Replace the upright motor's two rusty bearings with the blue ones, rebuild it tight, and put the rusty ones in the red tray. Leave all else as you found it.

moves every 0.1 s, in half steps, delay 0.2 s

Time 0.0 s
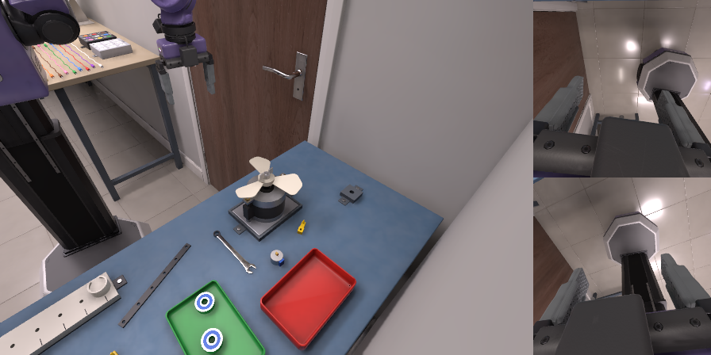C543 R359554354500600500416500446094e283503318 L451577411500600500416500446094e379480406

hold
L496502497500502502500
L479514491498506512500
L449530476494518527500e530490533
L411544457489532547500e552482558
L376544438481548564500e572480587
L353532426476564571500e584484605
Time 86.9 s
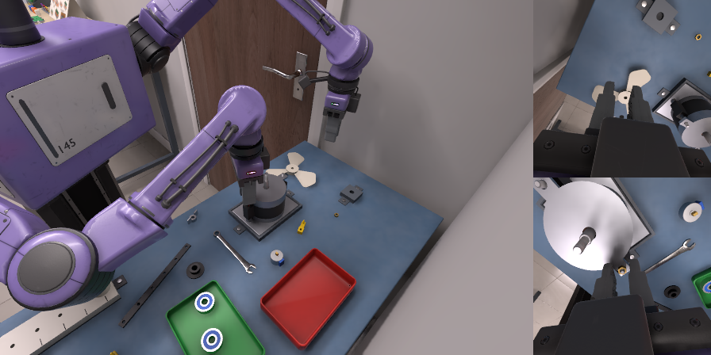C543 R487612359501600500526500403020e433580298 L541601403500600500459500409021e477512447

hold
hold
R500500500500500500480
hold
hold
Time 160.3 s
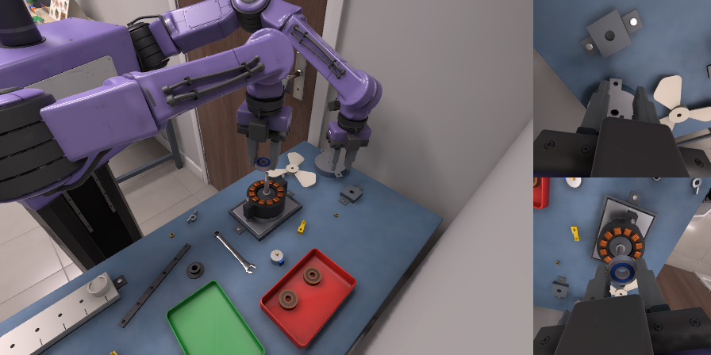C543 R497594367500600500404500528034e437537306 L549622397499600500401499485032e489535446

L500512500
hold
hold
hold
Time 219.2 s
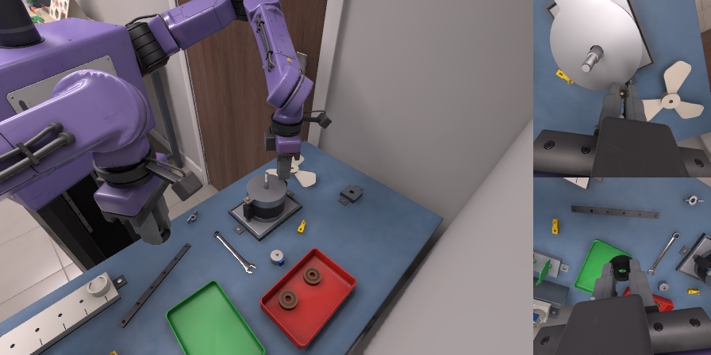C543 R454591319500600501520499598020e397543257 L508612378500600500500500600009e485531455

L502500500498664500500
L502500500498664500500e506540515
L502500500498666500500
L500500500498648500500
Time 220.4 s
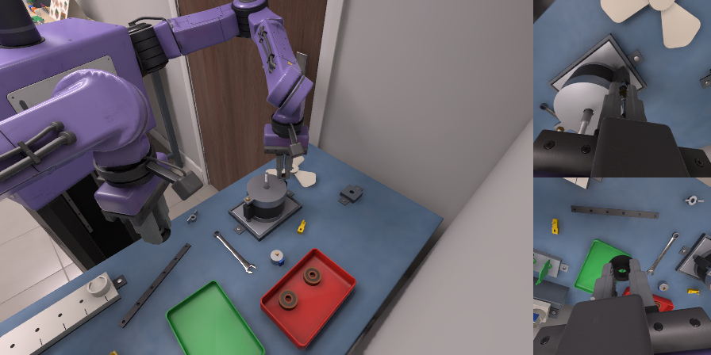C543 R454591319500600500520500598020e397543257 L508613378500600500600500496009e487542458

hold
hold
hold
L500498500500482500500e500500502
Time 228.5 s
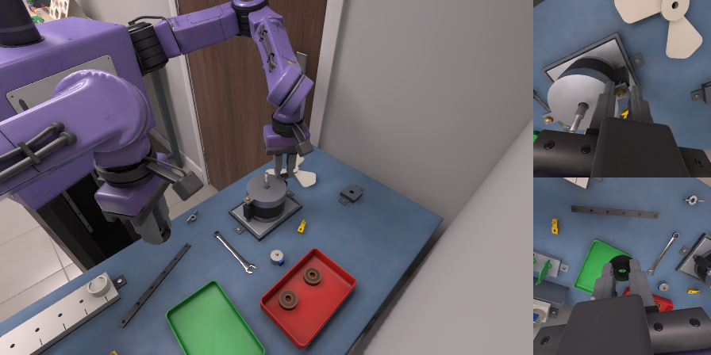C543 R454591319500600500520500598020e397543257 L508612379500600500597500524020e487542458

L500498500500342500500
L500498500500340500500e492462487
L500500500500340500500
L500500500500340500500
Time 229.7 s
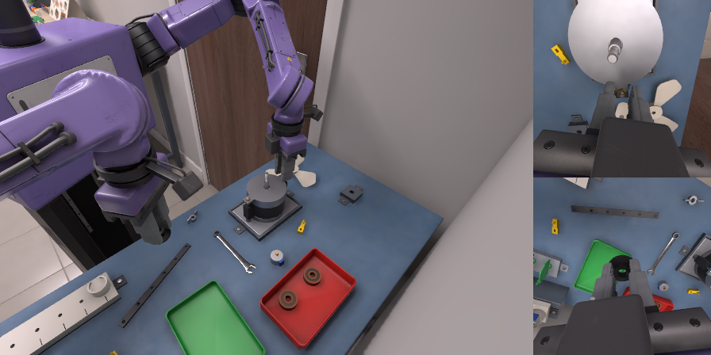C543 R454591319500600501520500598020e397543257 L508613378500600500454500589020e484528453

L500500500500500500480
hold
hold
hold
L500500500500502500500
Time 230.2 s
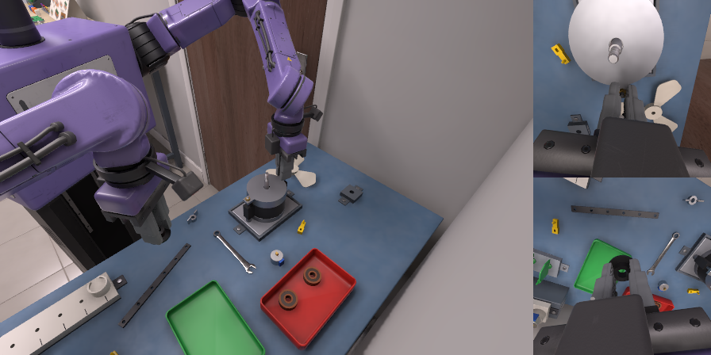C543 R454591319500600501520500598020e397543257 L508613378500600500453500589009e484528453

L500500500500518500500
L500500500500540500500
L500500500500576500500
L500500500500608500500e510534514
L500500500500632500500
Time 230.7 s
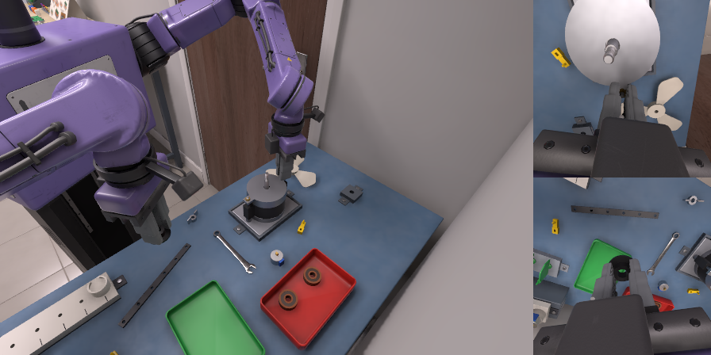C543 R454591319500600501520500598020e397543257 L508613378500600500462500593009e484528453

L500500502500644500500
L500500502500650500500e510542516
L500500502500650500500
L500500502500636500500
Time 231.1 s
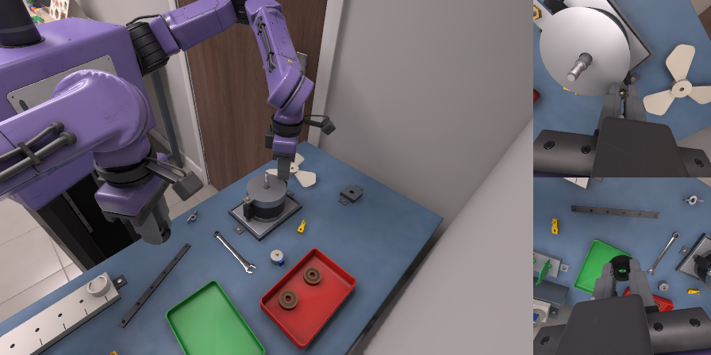C543 R454591319500600501520500598020e397543257 L508613378500600500525500597009e486533455

L500500502500616500500
L500500502500596500500
L500500502500584500500e503524507
L500500502500564500500
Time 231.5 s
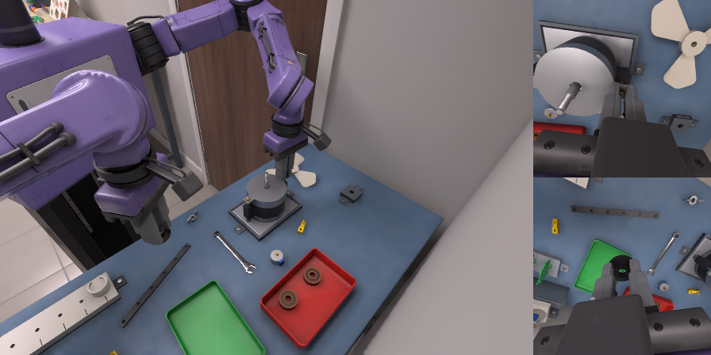C543 R454591319500600501520500598020e397543257 L508613378500600500580500560009e487538457

hold
hold
L500500500500496500500
hold
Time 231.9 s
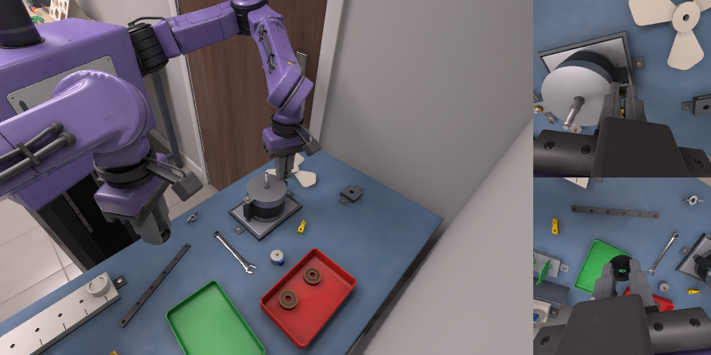C543 R454591319500600501520500598020e397543257 L508613378500600500594500533009e487541458

hold
hold
hold
L500500500500500500512
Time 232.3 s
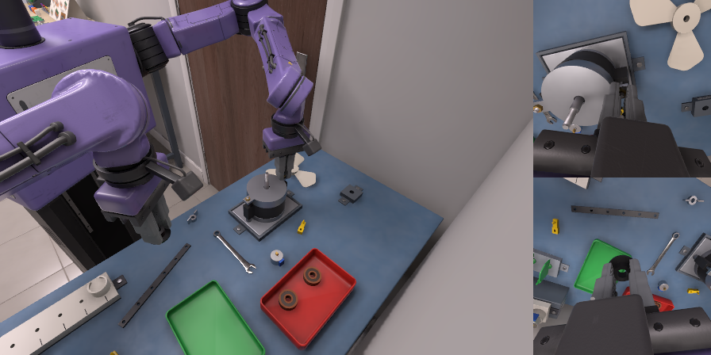C543 R454591319500600501520500598020e397543257 L508613378500600500593500536009e487541458

hold
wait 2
L500496500
L500478500
L498456498500494500500
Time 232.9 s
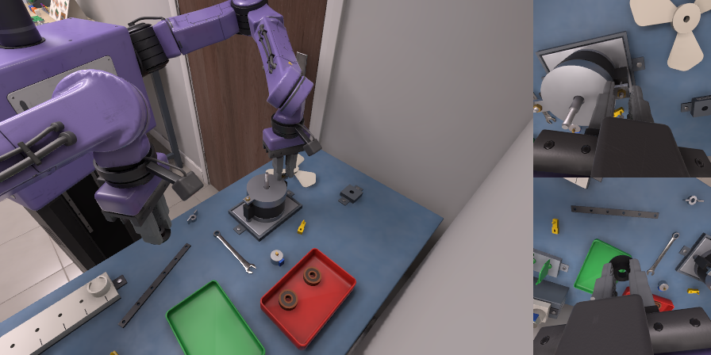C543 R454591319500600501520500598020e397543257 L508613378500600500593500536021e487540458

L488426488500470500500
L471408474500442500500
L445412448500416500500
L424434426500402500500e487424437
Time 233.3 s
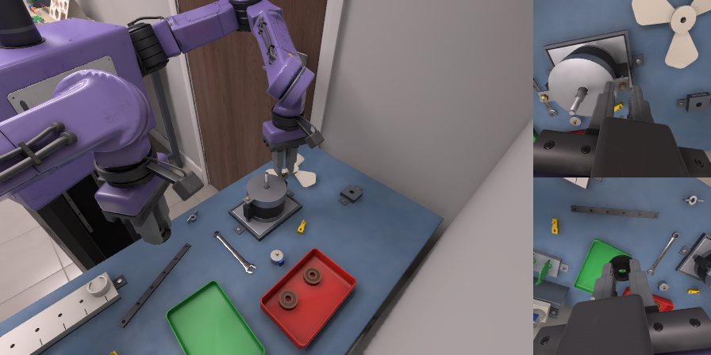C543 R454591319500600500520500598020e397543257 L508606378500600500591500541021e487538458

L408474410500394500500e492434416
L404516407500392500500
L418558422500396500500
L440584443500406500500
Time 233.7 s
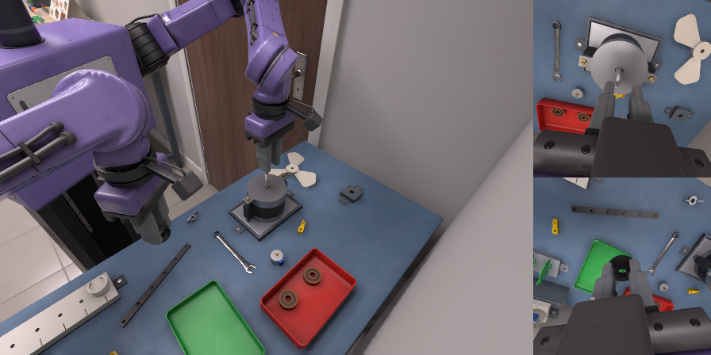C543 R454591319500600500520500598020e397543257 L497597367500600500562500579021e485527451

L464588467500434500500
L482576483
L493550495498482500500
hold
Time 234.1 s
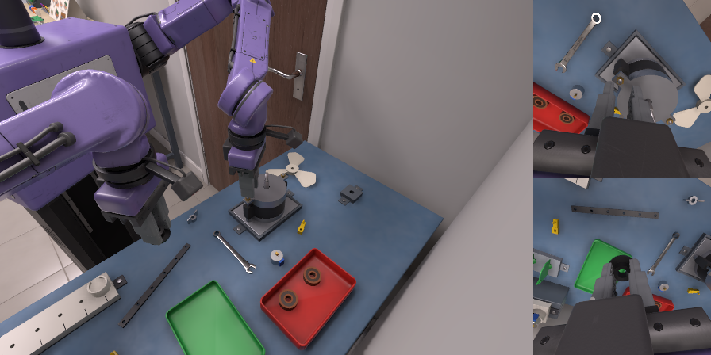C543 R454591319500600501520500598020e397543257 L488608359500600501521499598021e484523437

L500512500
L500504500
hold
hold
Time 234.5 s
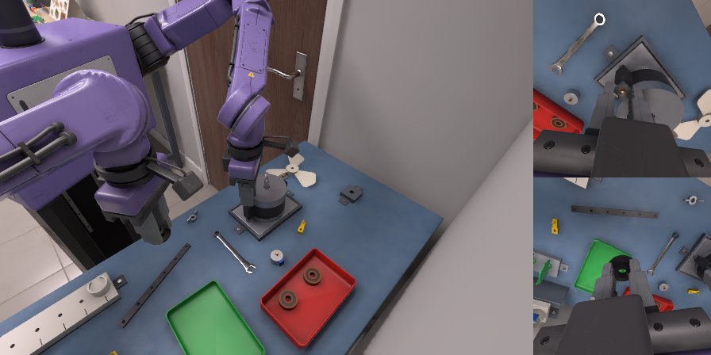C543 R454591319500600501520500598020e397543257 L488613358500600500516500599021e485524435

L500500500500500500479
hold
hold
hold
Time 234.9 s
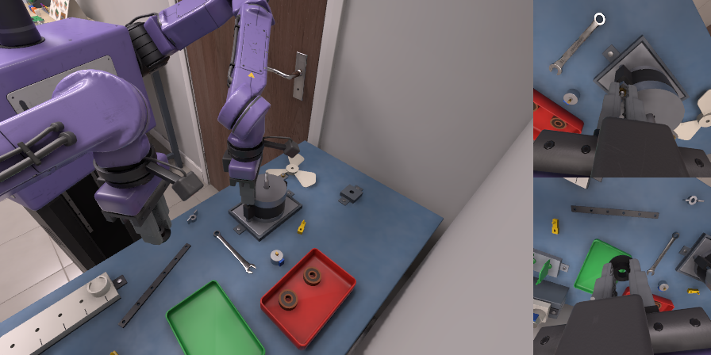C543 R454591319500600501520500598020e397543257 L488613358500600500516500599009e485524435

L500500500500506502500
L500500500500522502500e507516507
L500500502500548502500
L500500500500582500500
L500500500500610500500
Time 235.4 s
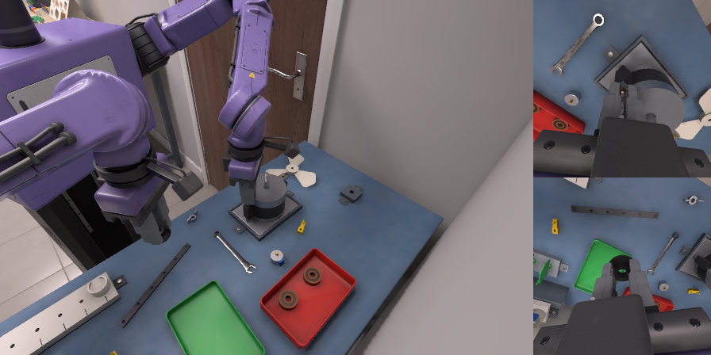C543 R454591319500600501520500598020e397543257 L488613358500600500521500598009e485525435

L500500500500630500500e518544517
L500500500500640500500
L498498502500644500500e518552517
L500498502500642500500
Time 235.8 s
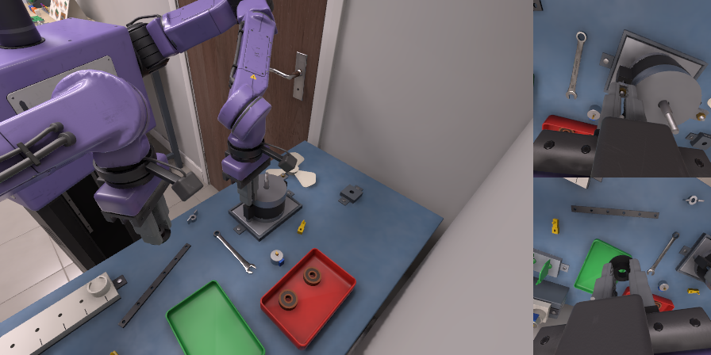C543 R454591319500600501520499598020e397543257 L488613358500600500567500574009e487529437

L500498502500624500500
L500498502500602500500
L500498502500574500500
L502498502500552500500
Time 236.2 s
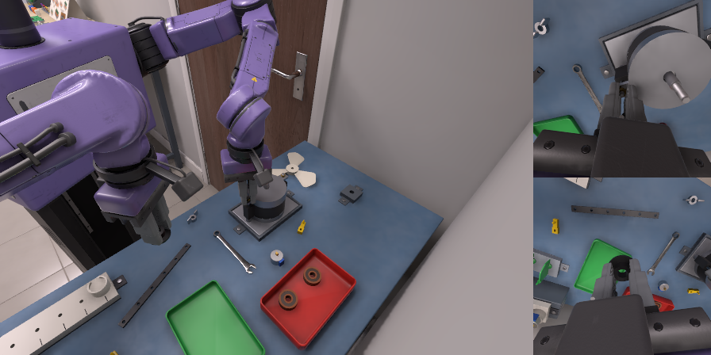C543 R454591319500600501520499598020e397543257 L487613358500600500599500515009e490536439

L500500500500494500500
hold
hold
L500500500
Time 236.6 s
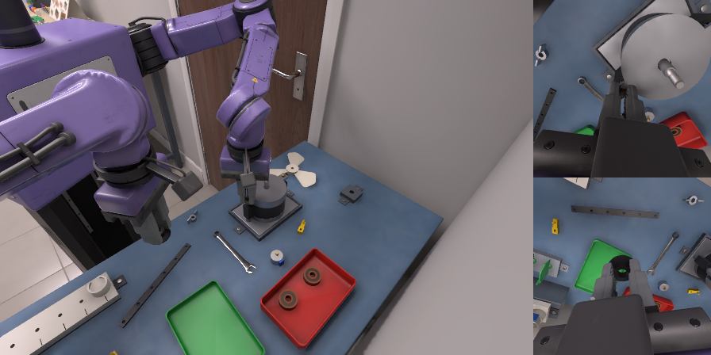C543 R454591319500600501520500598020e397543257 L487613358500600500600500494009e490539440

hold
L500500500500500500540
L500500500500500500500
hold
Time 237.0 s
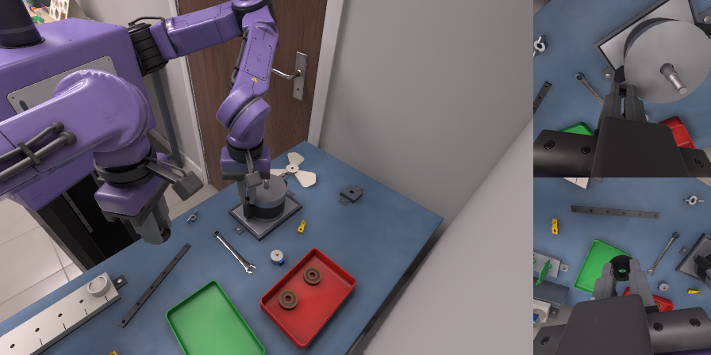C543 R454591319500600501520500598020e397543257 L487613358500600500600500503009e490537439

hold
hold
hold
hold
hold
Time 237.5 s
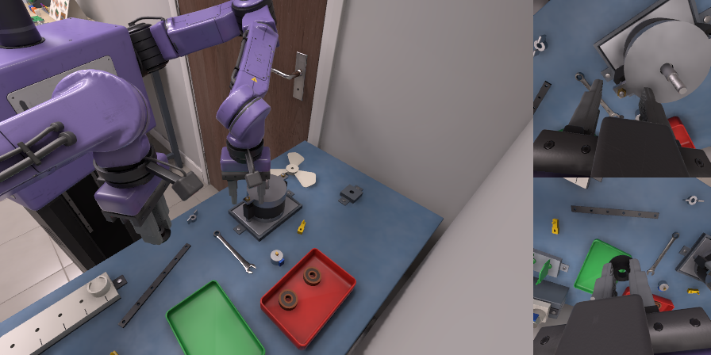C543 R454591319500600501520500598020e397543257 L487613358500600500600500503049e490537439

L500498500
L500488500
R502500502 L502470502500496500500
R519498521 L505434511500472500500e487466518
R542498546 L511400524500440500500e477442533
R569496579 L529394553500412500500e467434558
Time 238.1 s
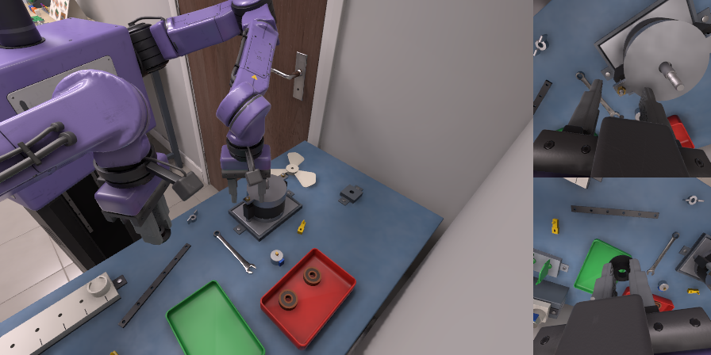C543 R454591319500600501520500598020e397543257 L487611358500600500600500503049e490537439

R592496604 L546412587500396500500e463446588
R608496621 L564460618500386500500
R615498630 L573504638500382500500
R616500632 L578546647500378500500
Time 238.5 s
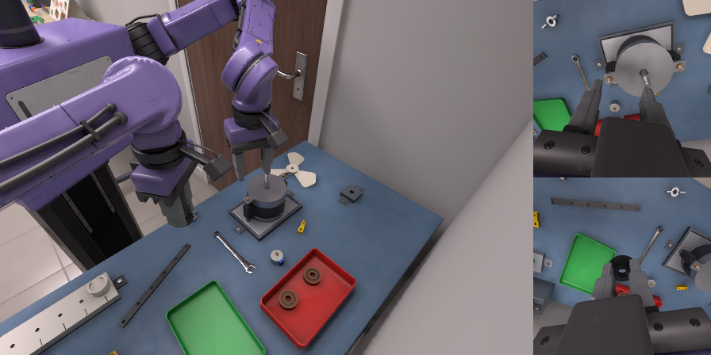C543 R463590329499600500520500598020e408542263 L491597366500600500590500543049e486528446

R616502632 L576574644500374500500
R616506632 L573596640500374500500e472550597
R615510630 L568610631500374500500e476558581
R603520616 L558620615500380500500
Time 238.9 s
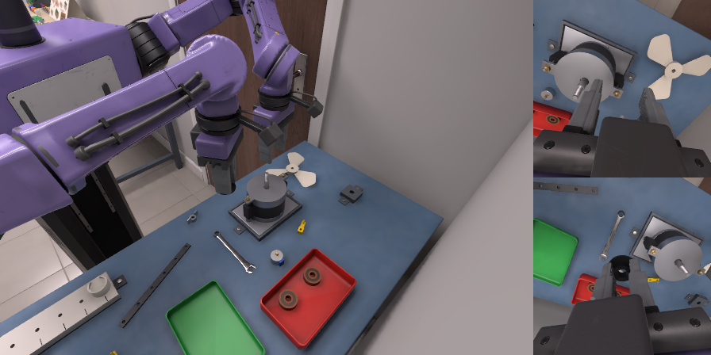C543 R480590348499600500520500598020e426541280 L503602386500600500548500588049e481529464

R587530597 L549624596502390500500
R559538567 L531606565502418500500
R533542537 L517582537
R516534514 L506550515
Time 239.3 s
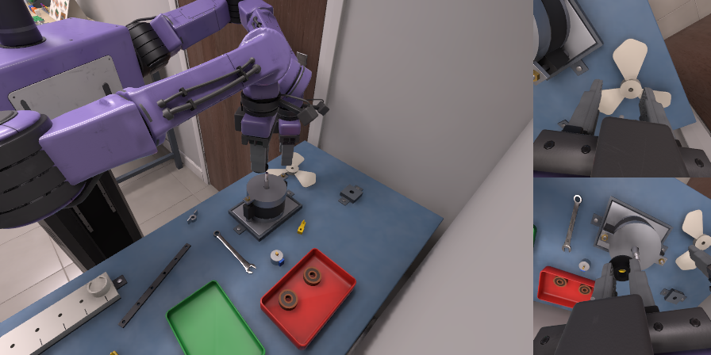C543 R495593365499600500520500598020e437542302 L512619403500600499490501599049e478537475

L501528504
hold
R500502500
hold
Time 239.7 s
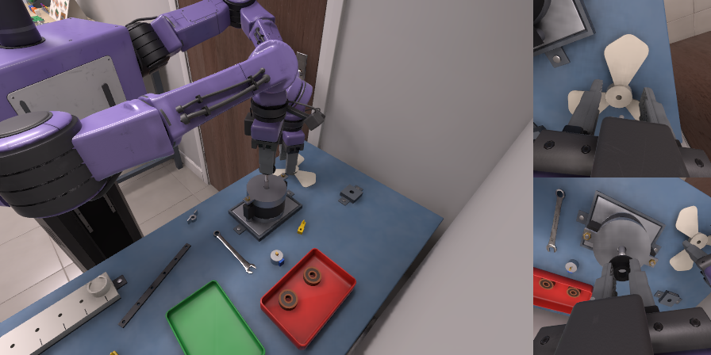C543 R498598368500600500520500598020e440545308 L513628406500600500475500597049e478540475

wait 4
R498498500 L498498500
hold
hold
hold
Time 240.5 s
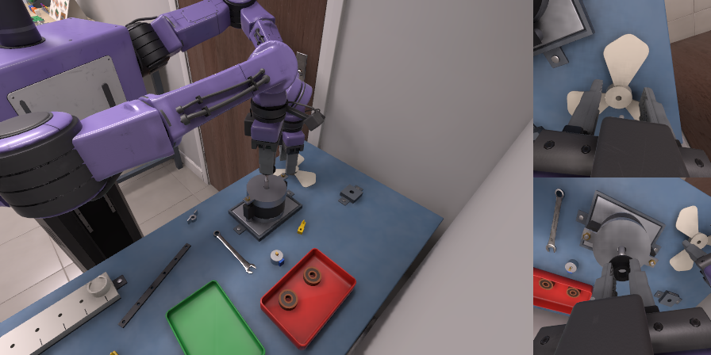C543 R498598368500600500520500598020e440545308 L513628406500600500475500597049e478540475

hold
R500502500
R498508500
R498512500
R498516500
R498516500
R498516500
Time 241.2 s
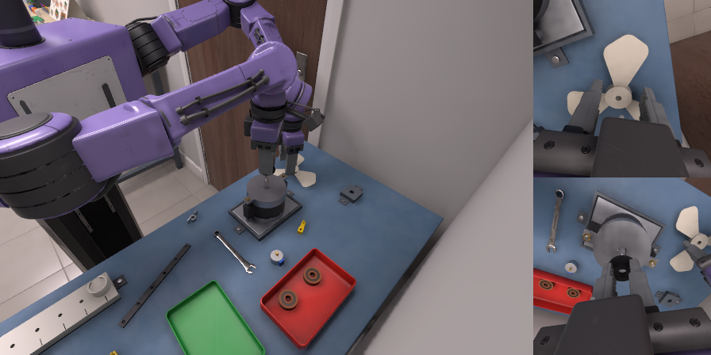C543 R498598368500600500520500598020e440545308 L513628406500600500475500597049e478540475

R500516500
R500516500
R500516500
R500516500
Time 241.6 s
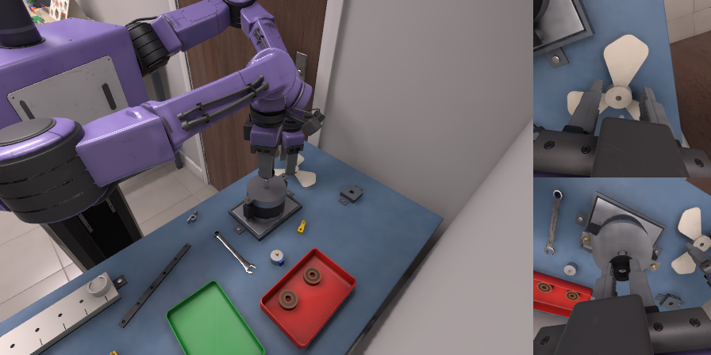C543 R498601368500600500520500598020e440547307 L513628406500600500475500597049e478540475

R500516500
R500518500
R500518500
R498518500
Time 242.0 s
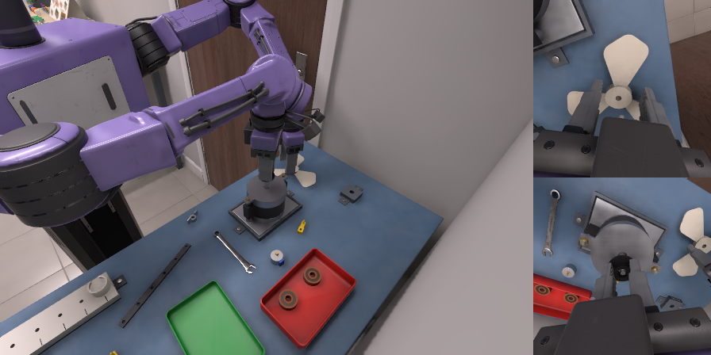C543 R498603368500600500520500598020e440548307 L513628406500600500475500597049e478540475

R498516500
R500516500
R500516500
R500516500
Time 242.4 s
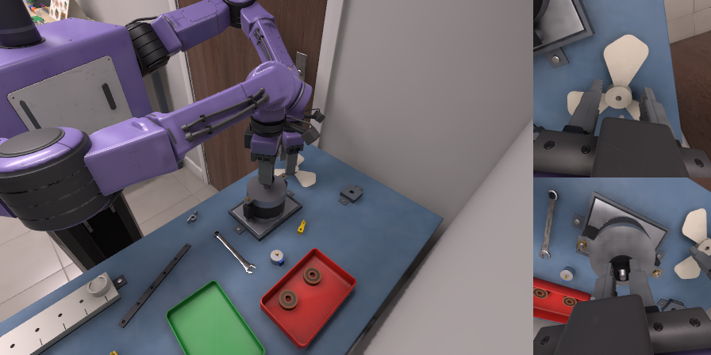C543 R498606369500600500520500598020e440549307 L513628406500600500475500597049e478540475

R500518500
R498518500
R498518500
R498516500
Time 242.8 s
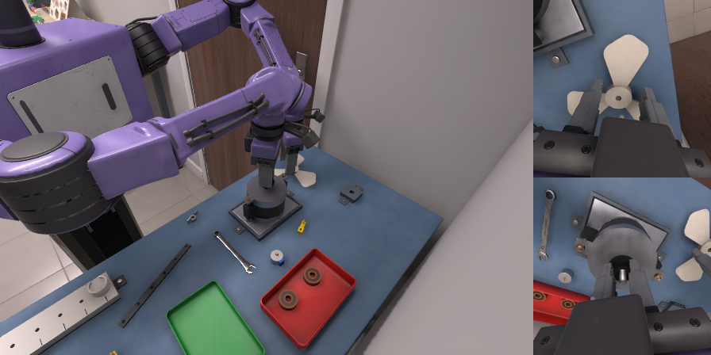C543 R498608369500600500520500598020e440551307 L513628406500600500475500597049e478540475

R500516498
R500512500
hold
R498504500
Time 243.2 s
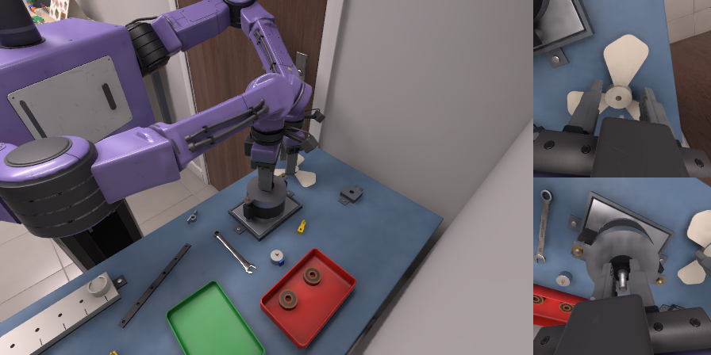C543 R498611369500600500520500598020e440552307 L513628406500600500475500597049e478540475

hold
hold
hold
R500502500500500500516
hold
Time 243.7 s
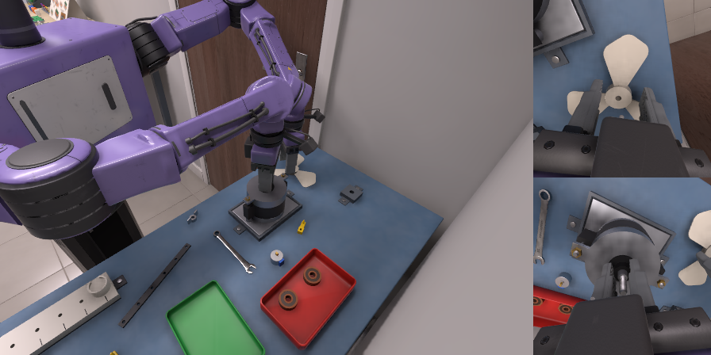C543 R498612368500600500520500598020e440553307 L513628406500600500475500597049e478540475

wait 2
R500494500 L500500498
R500476500 L502506498
R498450500500494500500 L503516496
R488412496500474500500 L502530498
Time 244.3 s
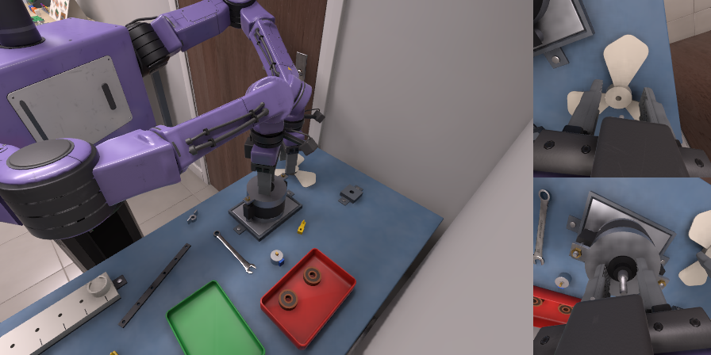C543 R498612369500600500520500598036e440553307 L513628406500600500475500597049e478540475

R475388494500450500500 L500540498
R445394490500434500500 L500534500
R415422486500426500500
R384472479500420500500
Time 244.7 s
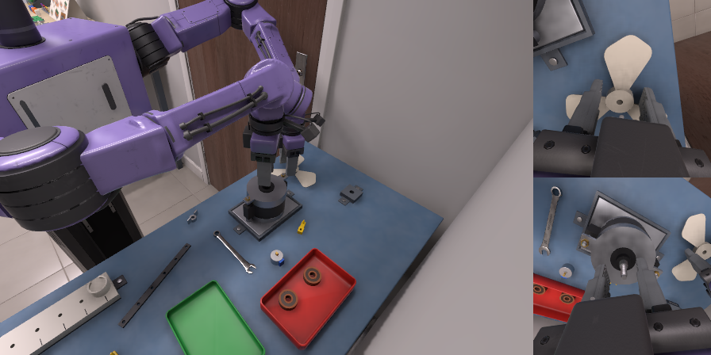C543 R497602368500600500511500599036e439547306 L514631406500600500475500597049e479541474

R364518476500414500500
R356560475500410502500 L498500498
R360588476500408502500
R366608477500408502500e473548433
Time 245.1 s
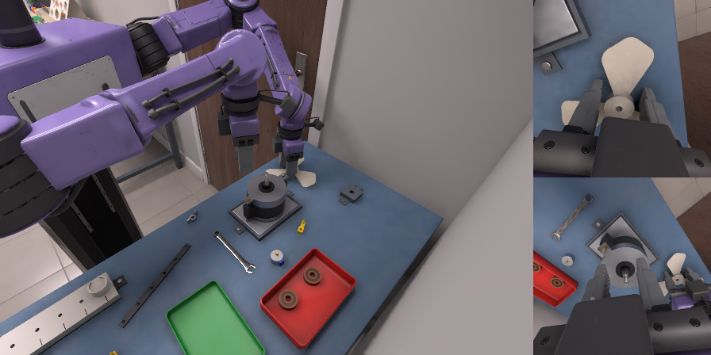C543 R483594366501600500472500596036e435541296 L513634406500600500475500597049e480541473

R376620478500408502500e476556442
R391628482500410502500e482554457
R413626487500420500500e488552472
R443606492500442500500
